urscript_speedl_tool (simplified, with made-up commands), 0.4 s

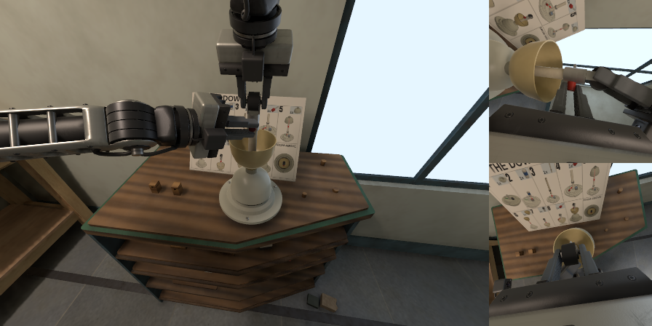R 20 118 360, 4 92 39, 99 0 -11, 33. L 12 166 332, 84 26 49, 32 -95 -4, 14. Base. Head 3 38. Camera 464, 0 62 79, 100 0 0

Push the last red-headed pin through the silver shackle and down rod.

right: speedl(in_tool([0.000, 0.000, 0.000, 0.00, 0.00, 0.00]), a=5)
right: rq_move(252)
left: speedl(in_tool([-0.011, 0.000, -0.009, 0.00, 0.00, 0.00]), a=5)
left: rq_move(255)
set_base([0.000, 0.000, 0.000])
set_head([0.00, 0.00])
